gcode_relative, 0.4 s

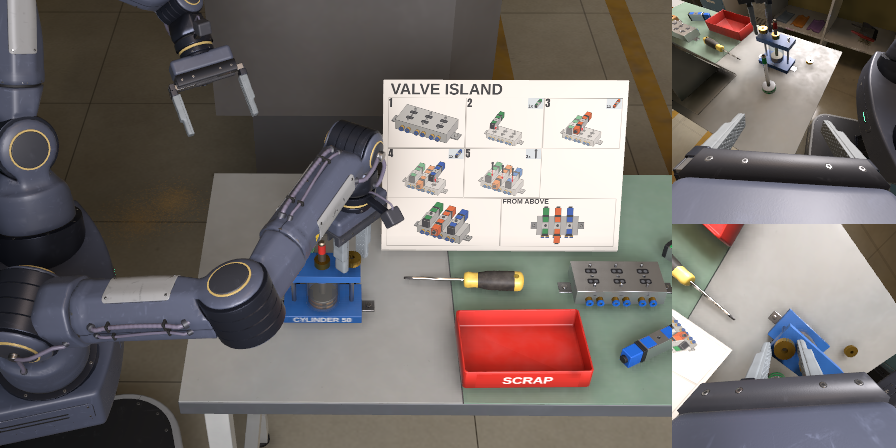R 558 -127 917, 0 0 -100, -85 -53 0, 37. L 410 210 978, 16 -74 -65, -98 -16 -6, 110. Base. Camera 245 -1216 2037, 19 71 -68, 97 -26 0

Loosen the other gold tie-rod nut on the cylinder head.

T1 G91 G1 X0.3 Y-0.1 Z-0.3 A-0.1 B-0.2 C-50.6 S36.8
